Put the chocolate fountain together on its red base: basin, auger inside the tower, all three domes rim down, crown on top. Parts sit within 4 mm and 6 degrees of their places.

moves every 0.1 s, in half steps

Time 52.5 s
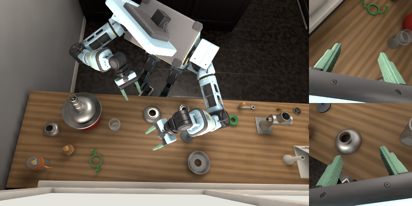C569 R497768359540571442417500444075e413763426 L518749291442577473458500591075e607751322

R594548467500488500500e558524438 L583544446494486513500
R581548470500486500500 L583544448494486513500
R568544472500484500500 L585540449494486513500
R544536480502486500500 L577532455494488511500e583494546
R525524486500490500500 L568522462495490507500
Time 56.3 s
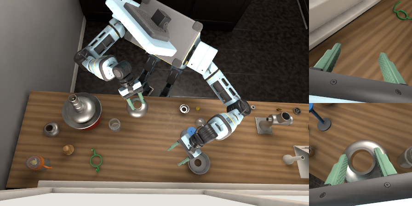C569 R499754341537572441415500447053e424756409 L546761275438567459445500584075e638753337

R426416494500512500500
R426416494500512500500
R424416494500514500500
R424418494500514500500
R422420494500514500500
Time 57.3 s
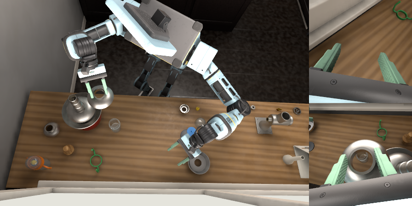C569 R454714338520572434404500471053e414731419 L546761275438567459445500584075e638753337

R398458493500522500500
R393468494500522500500
R395486495500524500500
R405504495500526500500
R432526495500524500500
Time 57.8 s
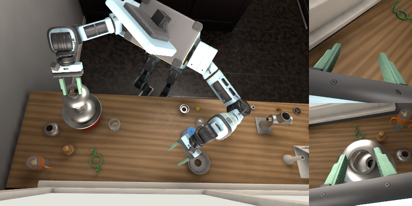C569 R428710336505572431400501493053e410726425 L545761275438567459445500584075e638753337

R460542499500518502500
R482544499500510502500
R494536499
R500520500
R502506500
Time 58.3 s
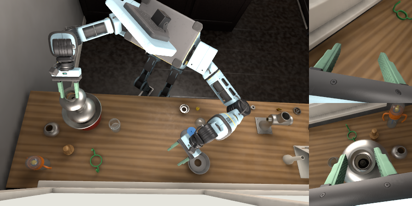C569 R424719336501572431400500499053e408732428 L546761275438567459445500584075e638753337

hold
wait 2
R500500500
R500506498
R501516496498498498500
R501530496
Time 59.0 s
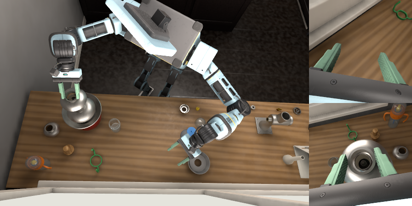C569 R425721336502572430400501498053e407733429 L546761275438567459445500584075e638753337

R500542498
R500552498
R500558500
R500560500
R500556500
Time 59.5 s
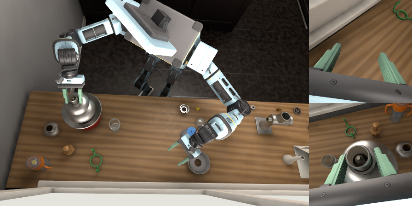C569 R425736335502572430400501498053e405742432 L546761275438567459445500584075e638753337

R500544500
R500528500
R500520500
R500516500
R500514500
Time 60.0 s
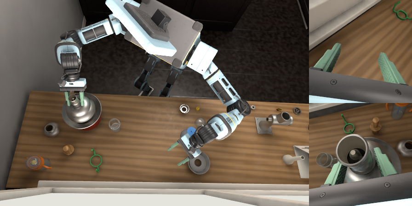C569 R424742335502571430400501498053e405747435 L546761275438567459445500584075e638753337

hold
R500506500502500500500
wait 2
R500504500502500500517
R500500500
hold
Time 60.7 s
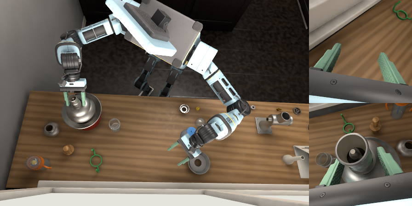C569 R424742335502572430400500498070e405747435 L546761275438567459445500584075e638753337

hold
hold
hold
hold
R499484514
R496468530
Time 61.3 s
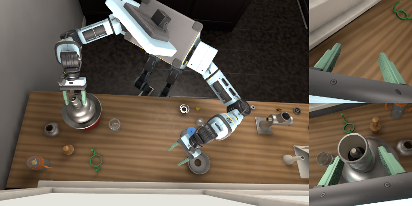C569 R424740337502572430400500498070e404746435 L546761275438567459445500584075e638753337

R485458546500498500500
R470460553
R448480549498496500500
R430506538498494500500
R416532523498494500500
